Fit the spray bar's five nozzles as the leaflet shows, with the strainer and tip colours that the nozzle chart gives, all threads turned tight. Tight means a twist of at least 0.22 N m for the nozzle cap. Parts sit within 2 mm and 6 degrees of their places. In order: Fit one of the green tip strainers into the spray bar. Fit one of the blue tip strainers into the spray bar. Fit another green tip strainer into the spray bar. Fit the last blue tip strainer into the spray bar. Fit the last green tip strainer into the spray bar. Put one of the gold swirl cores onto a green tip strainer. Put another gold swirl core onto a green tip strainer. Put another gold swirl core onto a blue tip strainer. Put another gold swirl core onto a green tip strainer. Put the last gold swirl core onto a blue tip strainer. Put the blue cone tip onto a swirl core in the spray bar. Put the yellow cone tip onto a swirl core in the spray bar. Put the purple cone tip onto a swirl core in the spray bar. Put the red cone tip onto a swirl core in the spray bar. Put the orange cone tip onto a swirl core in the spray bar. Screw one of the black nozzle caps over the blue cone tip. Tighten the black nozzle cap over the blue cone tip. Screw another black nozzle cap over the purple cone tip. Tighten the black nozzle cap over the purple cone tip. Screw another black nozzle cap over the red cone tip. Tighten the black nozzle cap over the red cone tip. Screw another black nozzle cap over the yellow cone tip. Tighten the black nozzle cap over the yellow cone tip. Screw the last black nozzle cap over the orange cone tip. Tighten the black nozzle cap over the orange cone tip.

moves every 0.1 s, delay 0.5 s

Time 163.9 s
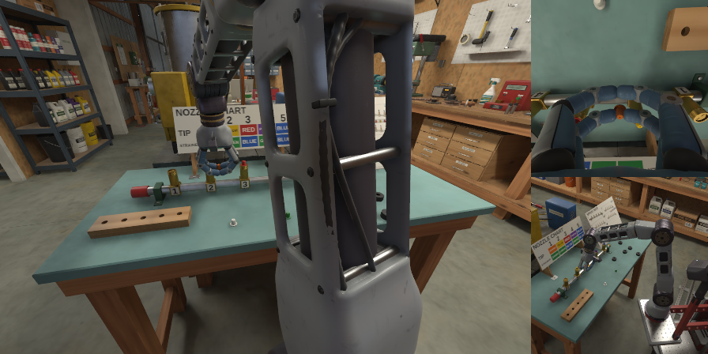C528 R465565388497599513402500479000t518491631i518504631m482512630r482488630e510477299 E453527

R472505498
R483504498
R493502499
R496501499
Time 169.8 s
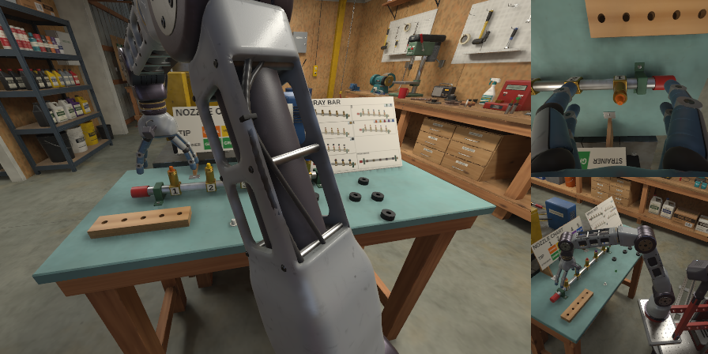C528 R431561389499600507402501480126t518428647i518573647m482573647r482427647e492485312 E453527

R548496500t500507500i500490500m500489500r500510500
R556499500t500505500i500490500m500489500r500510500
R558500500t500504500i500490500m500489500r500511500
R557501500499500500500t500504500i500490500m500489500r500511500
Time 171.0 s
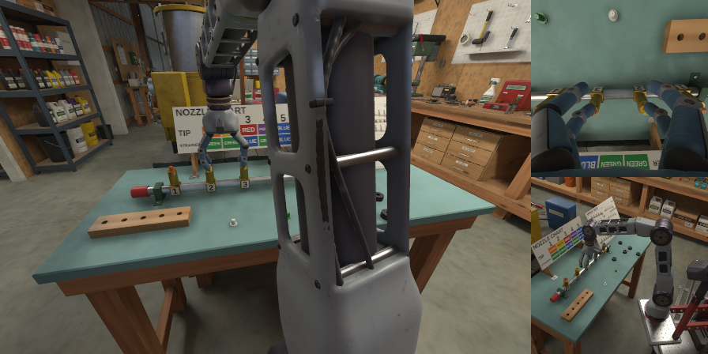C528 R478558389499600505402500479078t518451647i518545647m482543647r482457647e513477300 E453527

R558502501t500505500
R558501500t500505499i500497499
R557501500t500502499i500496499m500497499r500504499
R557502500499500499500t500506499i500492498m500492498r500508498
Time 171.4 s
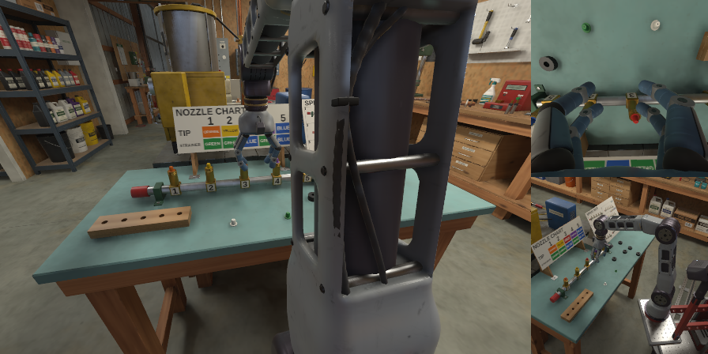C528 R501559389499600504402500479056t518461647i518533647m482533647r482468647e519476296 E453527

R557504501t500502501i500501500m500500499r500500499
R557508501t500502500i500499500m500498500r500502500
R556513500i500504501m500504501r500496501
R555518500499500499500
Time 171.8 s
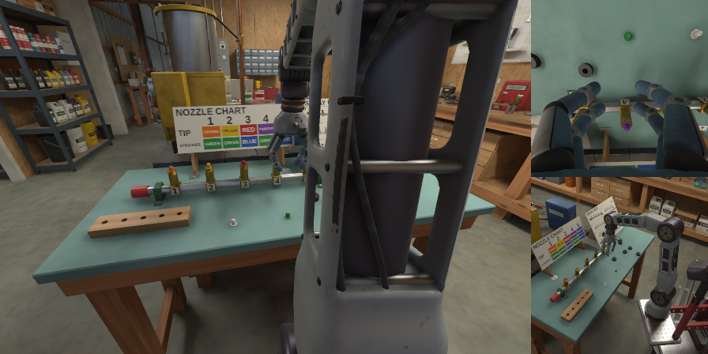C528 R522560389499600503402500479047t518467647i518529647m482530647r482470647e522475295 E453527

R553520500
R553523501
R553522500
R552523500
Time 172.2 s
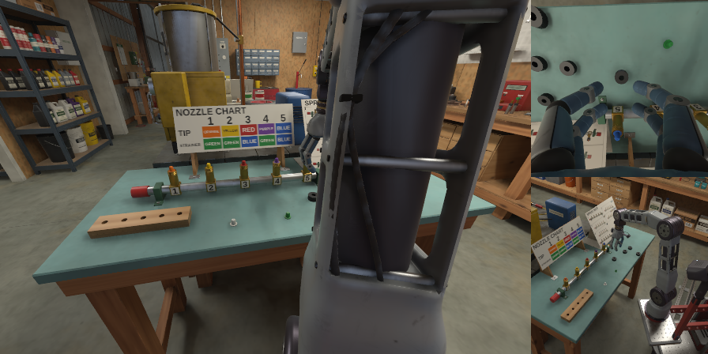C528 R545562390499600502402500479041t518470647i518527646m482527646r482473646e526476298 E453527

R550521500499500499500
R544520500
R537516501
R525511500
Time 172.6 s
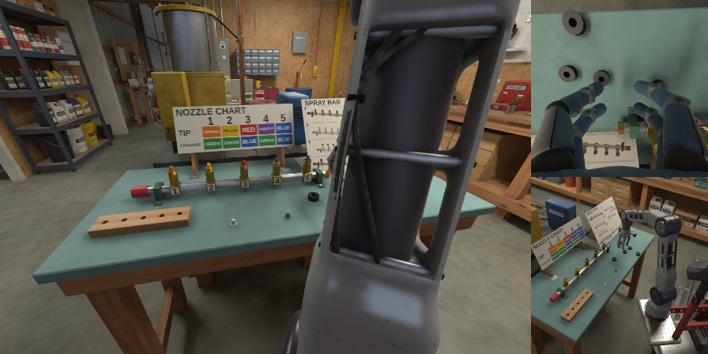C528 R567570390499600501402500479043t518470646i518529647m482529647r482471647e533478304 E453527

R515506500
R506502500
R503501500
hold
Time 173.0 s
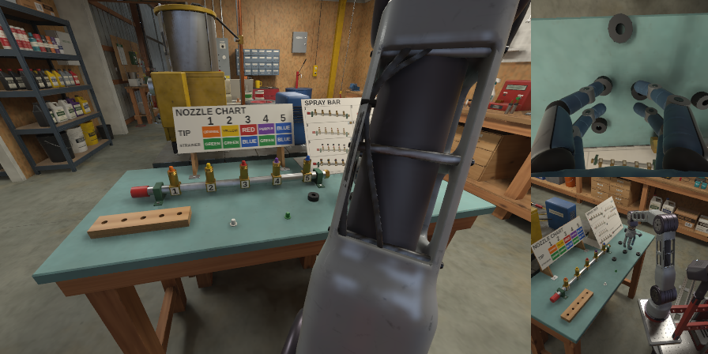C528 R586579390500600500402500479043t518470646i518529647m482529647r482471647e542482312 E453527

R500500500
hold
hold
hold
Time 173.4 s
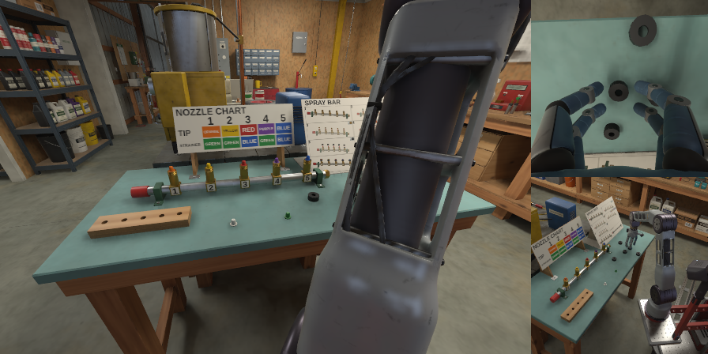C528 R592581390500600500402500479043t518470646i518529647m482529647r482471647e546484314 E453527

R500506500t500503501i500496500m500496500r500504500
R500511500t500506501i500493500m500493500r500507500
R500514500t500509500i500489500m500490500r500510500
R501512500500501500500t500510500i500488500m500489500r500511500
R500509500t500511500i500488500m500488500r500512500
R500505500t500505500i500494500m500495500r500505500
Rt500505500i500495500m500494500r500506500
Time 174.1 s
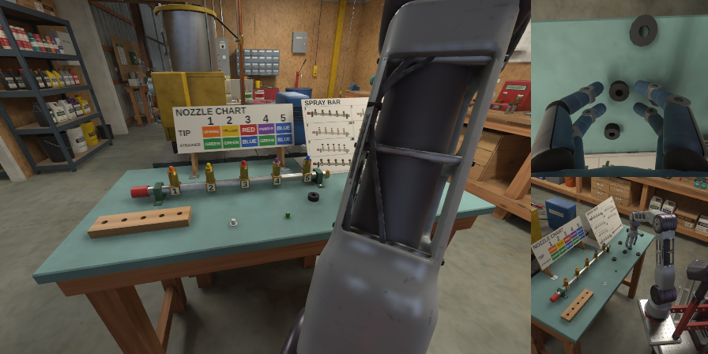C528 R592582390500600500402500479040t518472647i518528647m482528647r482472647e546484315 E453527

Rt500503499i500495498m500496498r500505498
Rt500508497i500489495m500489495r500511495
Rt500511495i500483492m500484492r500517492
Rt500511495m500485493
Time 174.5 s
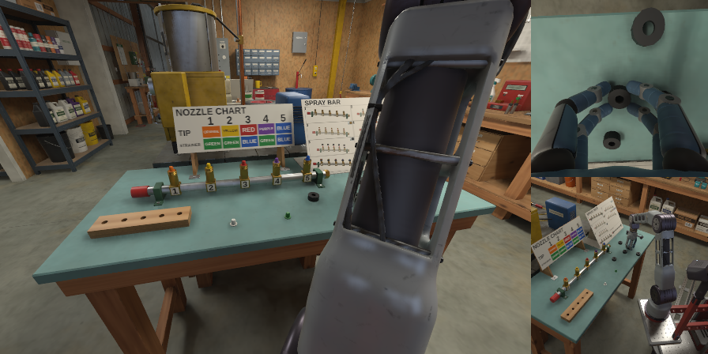C528 R592587390500600500402500480015t518484647i518515647m482516647r482484647e547485316 E453527

Rt500509496i500484493m500486495
Rm500487495
hold
hold
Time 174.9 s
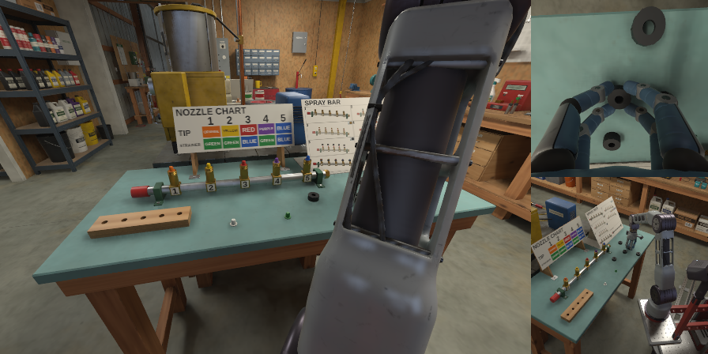C528 R592587390500600500402500480011t518486647i518513647m482513646r482486647e547485316 E453527

R500494500
R498487501500499500500
R488478506500494500500
R476474512500488500500
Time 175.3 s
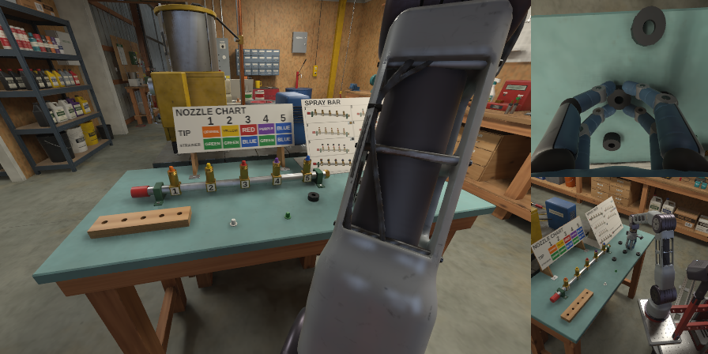C528 R592587390500600500402500480009t519487646i518512646m482512645r482487646e547485316 E453527

R466471517500483500500
R461471519500481501500
R458472521500480501500
R457472521500479500500
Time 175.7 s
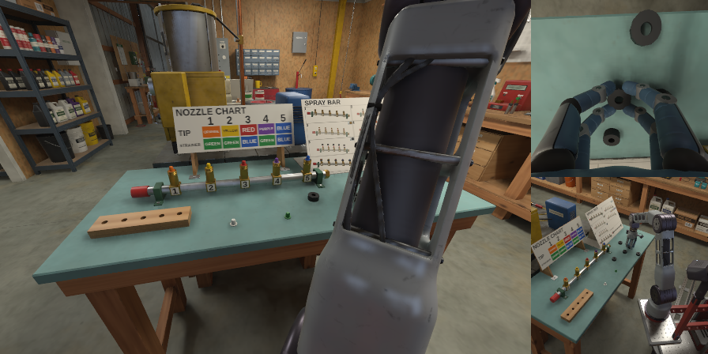C528 R591583390500600500402500479009t519487646i518512646m482512645r482487646e547484315 E453527

R457472520500479500500
R458472520500479501500
R458475520500480501500
R457479521500480501500
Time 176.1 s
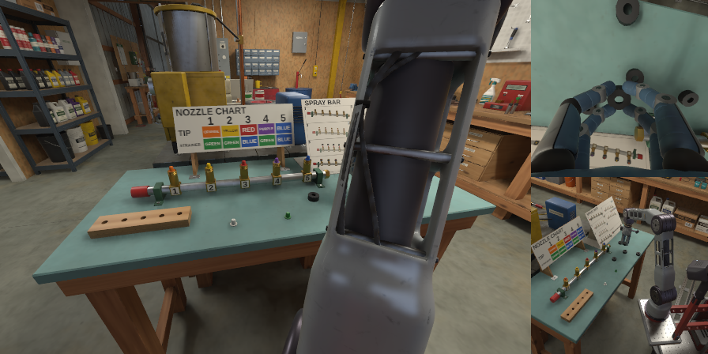C528 R575571398500600500411500454009t519487646i518512646m482512645r482487646e539482314 E453527

R456487521500480500500
R456495522500480500500
R459502520500482501500
R466506517500485501500
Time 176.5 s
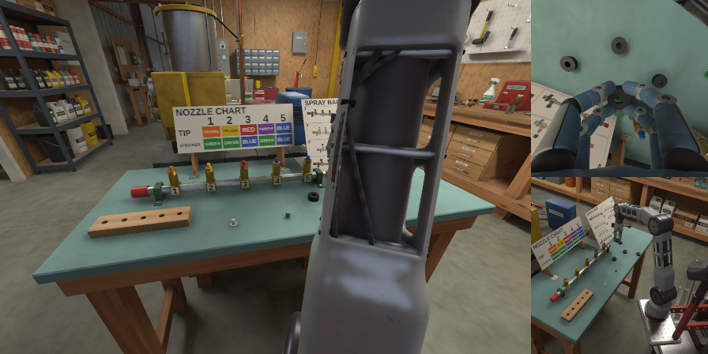C528 R560561405500600500426500433009t519487646i518512646m482512645r482487646e535482315 E453527

R476506511500489501500
R485504507500493500500
R493501503
R498501502501499500500
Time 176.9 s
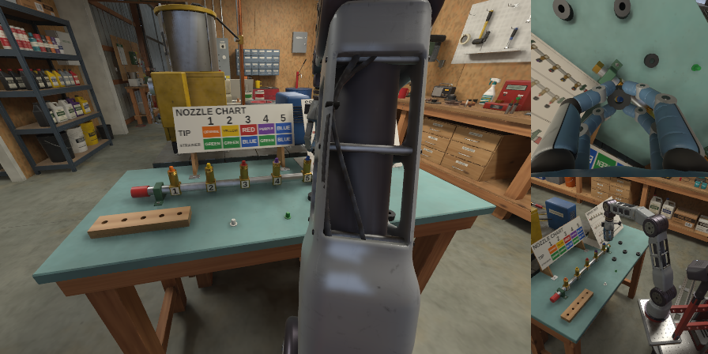C528 R542556414501600500447500415009t519487646i518512646m482512645r482487646e529483319 E453527

R500500500
R500500500
hold
Ri501485493m501486494r501516493
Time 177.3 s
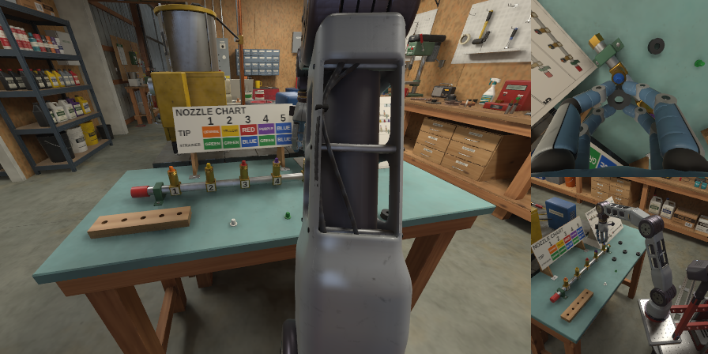C528 R533558418500600499460500408009t519487646i518512646m482512645r482487646e526485324 E453527

hold
hold
Rt499508496i501485493m501486494r501516493
Ri501485493m501486494r501516493
Ri501485493m501486494r501516493
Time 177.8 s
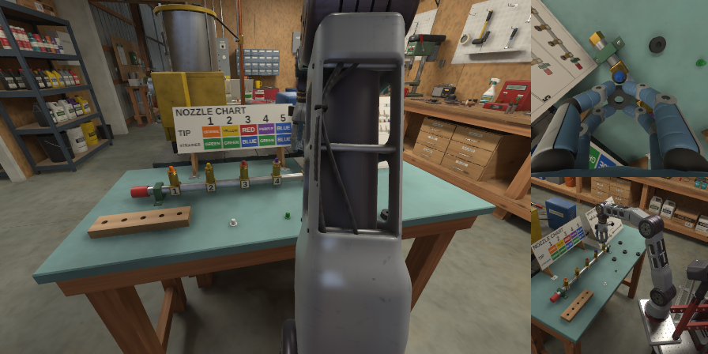C528 R533558418500600500460500408008t519487646i518512646m482512645r482487646e526485324 E453527

Ri501485494m501486494r501516493
Ri501485494m501486494r501516493
R503500498i501485494m501486494r501516493
R509501495i501485494m501486494r501516493
R513504494i501485494m501486494r501516493
R513508494i501485493m501486494r501516493
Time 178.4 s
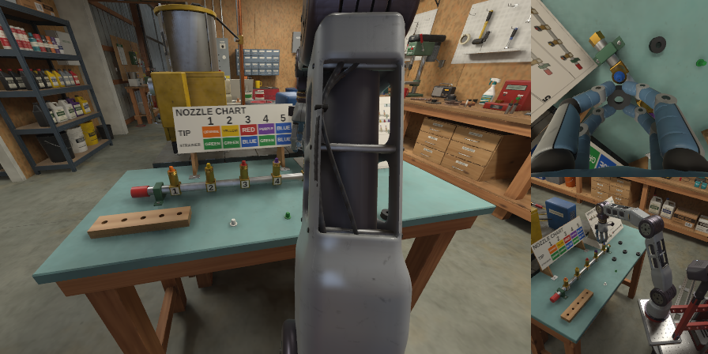C528 R533558418500600500460500408009t519487645i518512646m482512645r482487646e526485324 E453527

R508510496i501485493m501486494r501516493
R504510498t499508497i502485493m502486494r502516493
R501509499i502485494m502486494r502516493
R500507500i502485494m502486494r502516493
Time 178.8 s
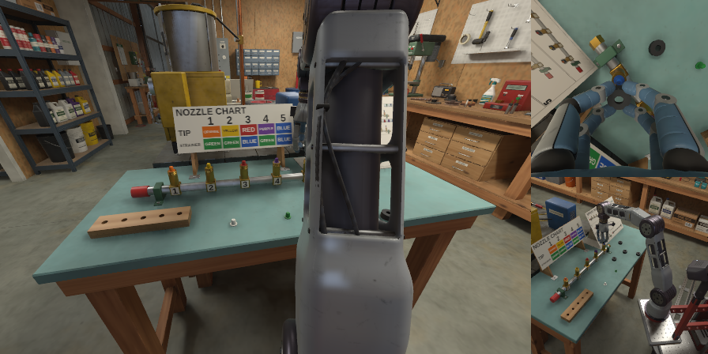C528 R535558417500600500460500408009t519487645i518512646m482512645r482487646e527485323 E453527

R500505500t499509497i502485494m502487494r502516493
Ri502485493m502487494r502516493
R500502500i502485493m502487494r502516493
R500501500i502485493m502487494r502516493
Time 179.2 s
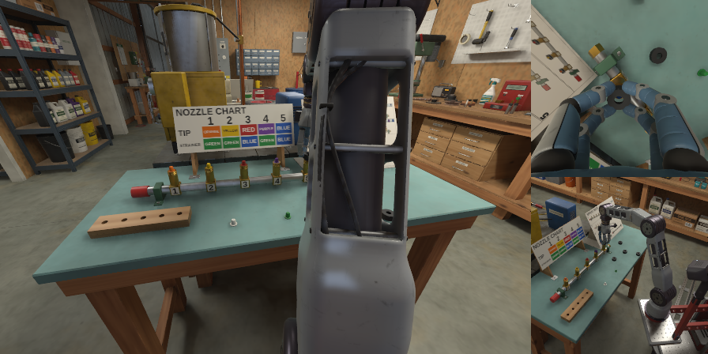C528 R538562415500600500460500408009t519487646i518512646m482512645r482487646e528485322 E453527

Ri502485493m502487494r502516493
Rt499509496i502485494m502487495r502516493
Ri502486494m502487495r502516493
Ri502486494m502487495r502516493
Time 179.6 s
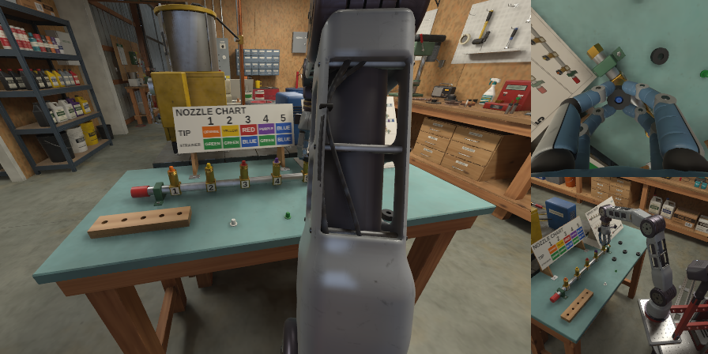C528 R538564416500600500460500408009t519487646i518512646m482512645r482487646e528485323 E453527

Ri502485493m502487494r502516493
Rt499510496i502484493m502485494r502518492
R500501500i502482492m502484493r502519492
R500503500t499511495i502482492m502483493r502519491
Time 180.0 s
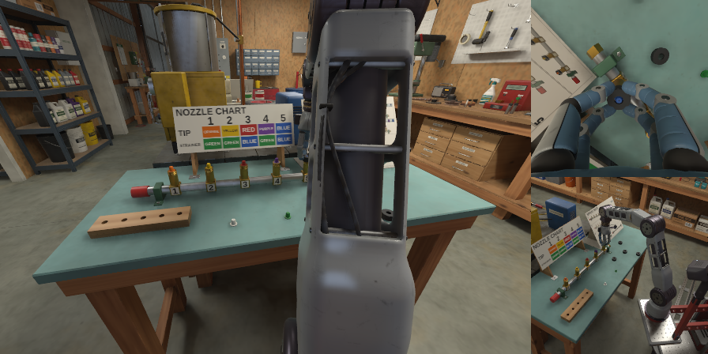C528 R538564415500600500460500408009t519487646i518512646m482512645r482487646e528485323 E453527

R500503500i502482491m502483492r502519491
R500503500500501500500i502482491m502483492r502519491
R500501500501505500500i502482491m502483492r502519491
R500501501500511500500i502482492m502483493r502518492
R500501501500521500500i502483492m502484493r502518492
R500501501500531500500i502483492m502483493r502518492
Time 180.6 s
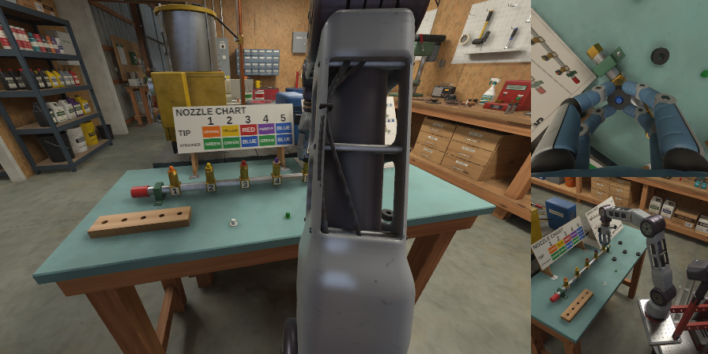C528 R538565415500600500460500408009t519487646i518512646m482512645r482487646e528485323 E453527

R499501501500542500500i502482492m502483493r502518492
R500501501500550500500i502482492m502483493r502518492
R500501501500555500500i502482492m502483493r502518492
R500501502500556500500i502482492m502483493r502518492
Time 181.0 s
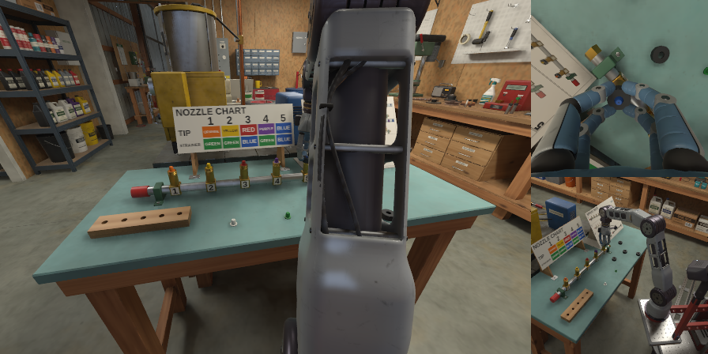C528 R538565415500600500454501411008t519487646i518511646m482512645r482487646e528485322 E453527

R500501502500556500500i502482492m502483493r502518492
R500501502500556500500i502482492m502483493r502518492
R501501502500556500500i502482492m502484493r502518492
R501501502499556500500i502482492m502484493r502518492
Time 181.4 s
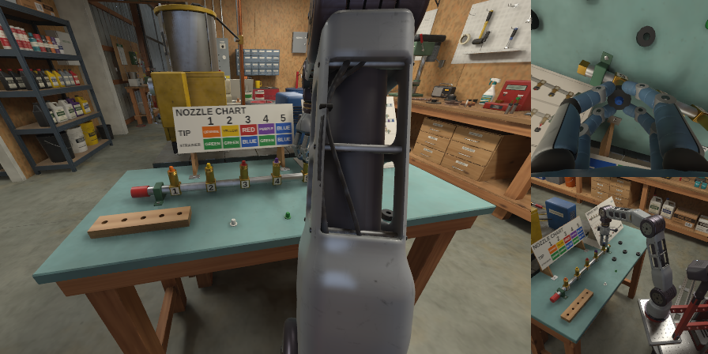C528 R538565416500600500415500447008t519487646i518511646m482512646r482488646e528485323 E453527

R501501501499556500500i502483492m502484493r502518492
R501501501500556499500i502483492m502484493r502518492
R501501501500557499500i502483492m502484493r502518492
R502501501500557500500i502483492m502484493r502518492
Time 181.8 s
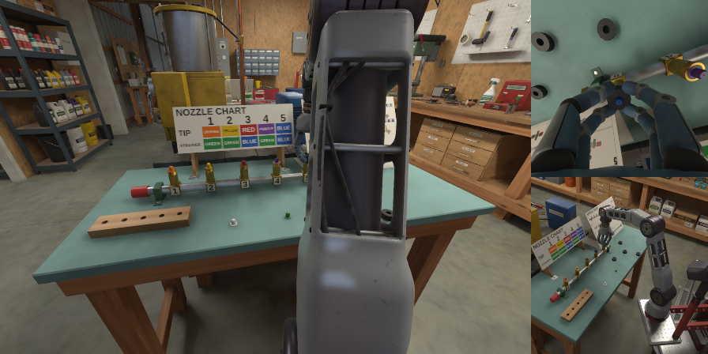C528 R538565416500600500405500531009t519487646i518511646m482512645r482488646e528485323 E453527

R502501500500556500500i502483492m502484492r502518491
R502501500500556500500i502483492m502484492r502518491
R501501500500556500500i502483492m502484493r502518491
R501501500500556500500i502483492m502484493r502518491
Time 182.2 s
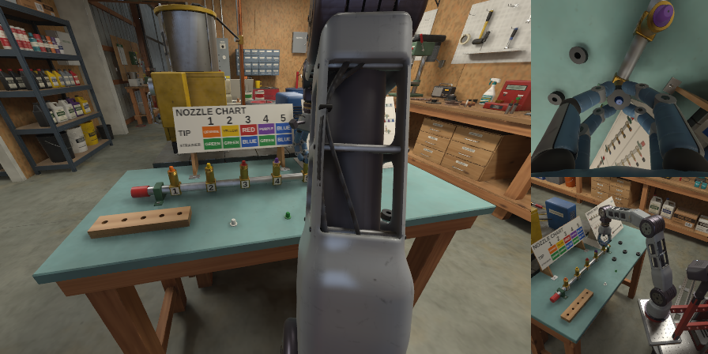C528 R538565416500600499445501584009t519487646i518511646m482512645r482488646e528485323 E453527

R501501499499556499500i502483492m502485493r502519491
R501501499499556499500i502484492m502485493r502519491
R501501499499556500500i502483492m502485493r502519491
R501501499500556500500i502484492m502484493r502519491
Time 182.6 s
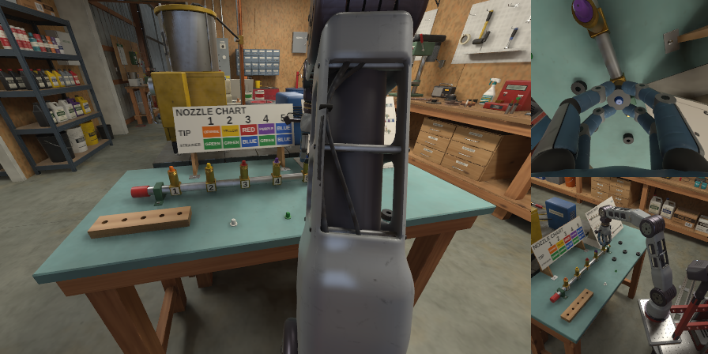C528 R539566416500600500529501596008t519487646i518511646m482511645r482487646e528485323 E453527

R501501499500556500500i502484492m502484493r502519491
R500501499500556499500i502484493m502484493r502519492
R500501499499556499500i502484493m502484493r502519492
R500501499499556500500i502484493m502484493r502519492
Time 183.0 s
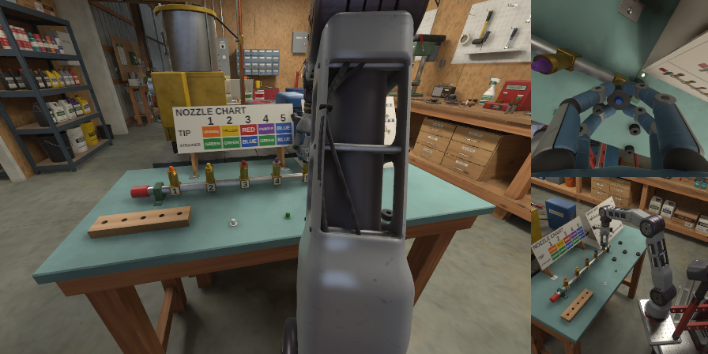C528 R539566416500600499583501556008t519487646i518511645m482511645r482487646e528485323 E453527

R500501500499556500500i502484492m502484493r502519491
R499501500500556500500i502484492m502484493r502519491
R499501500500556499500i502484493m502484493r502519491
R499501500500552499500i502484493m502484493r502519491
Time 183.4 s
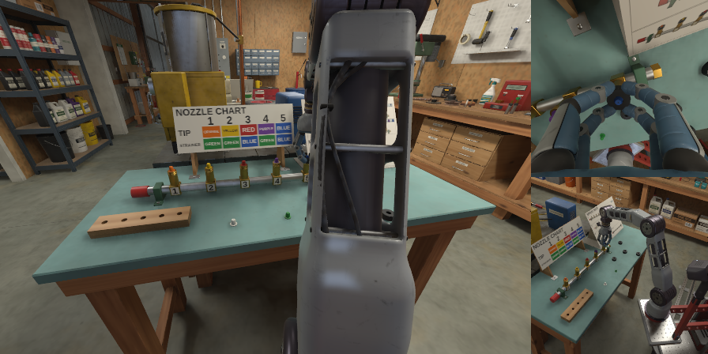C528 R539566415499600500596501472008t519487646i518511645m482511645r482487646e528485323 E453527

R500501500499534500500i502484493m502484493r502519491
Ri502483493m502484493r502519492
R500501500500503500500i502483493m502484493r502519492
Ri502483493m502484493r502519492
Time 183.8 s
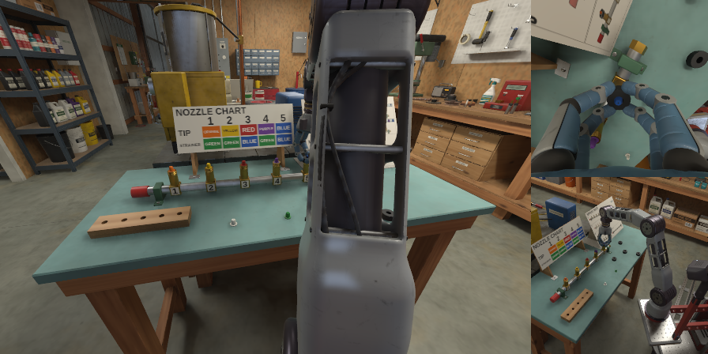C528 R539566415499600500558501418008t519487646i518511645m482512645r482487646e528485323 E453527

Ri502483492m502484493r502519491
Ri502483492m502484493r502519491
R500501500500499500500t499506498i501491497m501492497r501510496
R500501500500498500500t500499500i500500501m500499500r500501500
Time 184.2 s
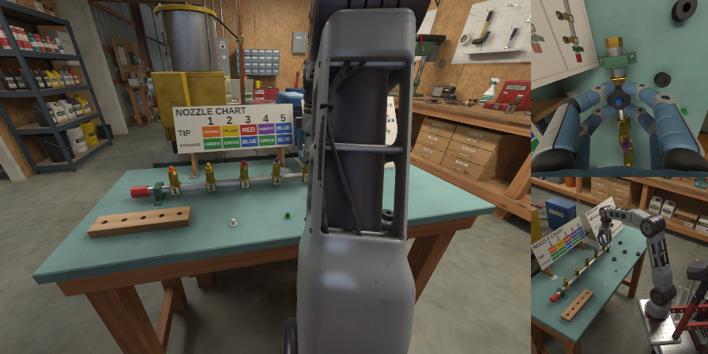C528 R538566415500600500512500401008t519487646i518511645m482512645r482487646e528485322 E453527

R500501500500497500500i500501500m500501500r500499500
R500501500500497501500
R500501500500493501500t500499500i500501500m500501500r500500499
R500501500500486500500i500501500m500501500r500499500
R500501500500474500500t500495500i500505500m500506500r500495500
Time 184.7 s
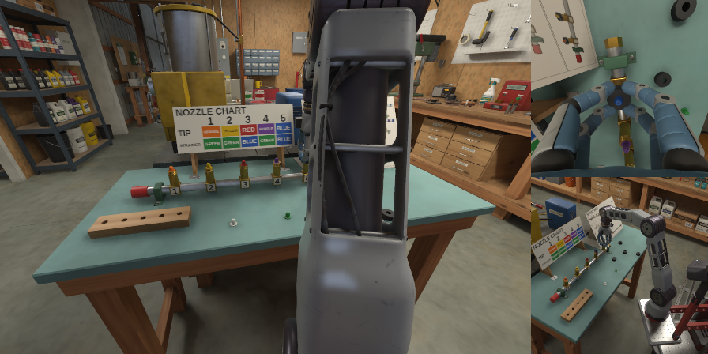C528 R538566415500600501511501401009t519487646i518511646m482512645r482487646e528485322 E453527

R500501500500458500500t499492500i500509499m500509500r500493500
R501501500500447500500t499492500i500509500m500510501r500493500
R501500501500442500500t500497501i500506501m500505501r500497501
R501500501500442500500t500501501i500501501m500501501
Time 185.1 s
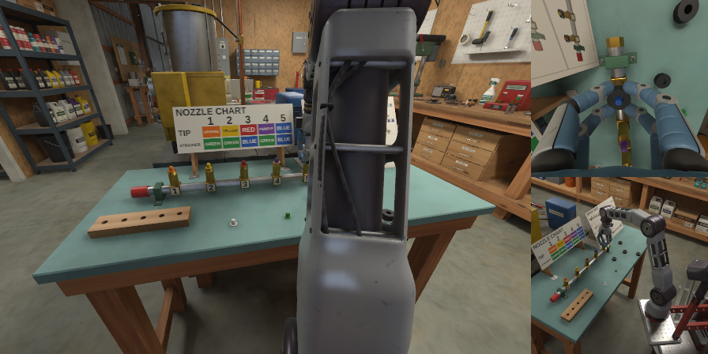C528 R538566415499600501516501401012t519485646i518513646m482513646r482485646e528485322 E453527

R500500500501442500500
R500499500501442501500t500501500r500501500
R500499500500442501500
R501500501500442500500
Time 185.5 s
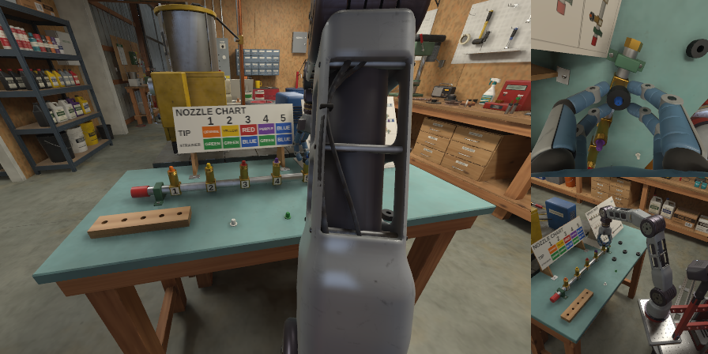C528 R539566415500600500570500429029t518477646i518522646m482522646r482478646e528485323 E453527

R500500501501442500500
R500500501501441500500
R500500500500441500500
R500500500500442500500
